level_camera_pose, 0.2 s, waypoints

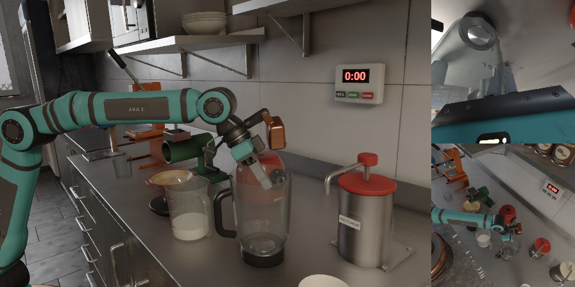R 106 293 727, 48 87 -13, 17 5 98, 9. Camera 451, -2 25 97, 100 6 0
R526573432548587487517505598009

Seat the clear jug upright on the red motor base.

R526565432549586487517505598000
